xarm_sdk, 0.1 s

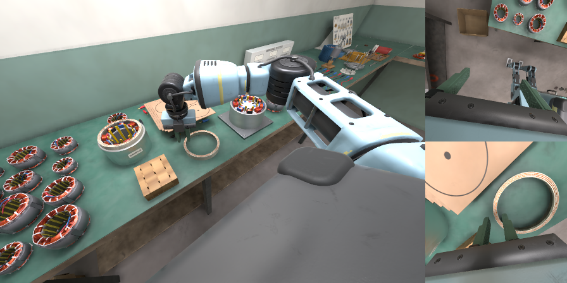R 570 -180 58, 0 0 -100, -50 -86 0, 26. L 279 432 434, 0 0 -100, 0 -100 0, 110. Base. Head -36 48. Camera 191 -46 468, 54 -39 -74, -59 -81 0
right.set_servo_cartesian([570.4, -179.8, 57.6, -179.9, 0.1, -30.3])
right.set_gripper_position(202)
left.set_servo_cartesian([278.7, 432.5, 433.7, -180.0, -0.2, 0.0])
left.set_gripper_position(850)
base.move(0.0, 0.0, 0.0)
head.move(-36.0, 48.0)

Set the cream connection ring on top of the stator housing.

right.set_servo_cartesian([571.2, -180.4, 42.6, -179.9, 0.1, -30.3])
left.set_servo_cartesian([278.9, 432.4, 433.6, -180.0, -0.2, 0.0])
base.move(0.0, -0.1, 0.0)
